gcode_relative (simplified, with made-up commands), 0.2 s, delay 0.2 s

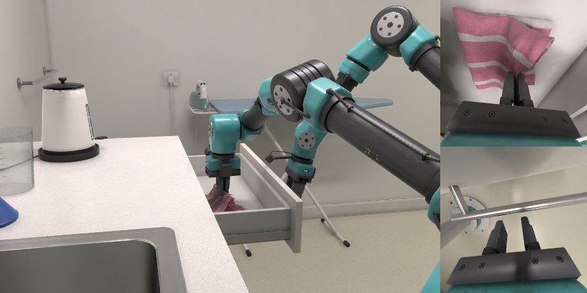R 626 -279 793, 13 16 -98, 76 -64 0, 30. L 758 -82 827, 0 0 -100, -61 -80 0, 5. Camera -2 897 1289, 60 -76 -26, -79 -62 0

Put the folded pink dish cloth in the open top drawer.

T2 G91 G1 X0.5 Y0.3 Z1.1 A0.0 B0.0 C0.2 S5.7
